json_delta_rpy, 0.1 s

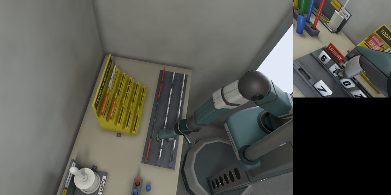R 134 496 57, -2 9 -100, 23 97 8, 6, tips 15 32 124, 16 63 125, 6 44 74. Base. Camera -200 691 1245, 45 -13 -88, -22 -98 3

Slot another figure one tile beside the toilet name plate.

{"arm": {"position": {"x": 0.1, "y": 0.5, "z": -4.1}, "grip": 0.01, "thumb": {"thumb_x": 0.1, "thumb_y": 2.7, "thumb_z": 0.0}, "index": {"index_x": 0.1, "index_y": -1.9, "index_z": 0.1}}}
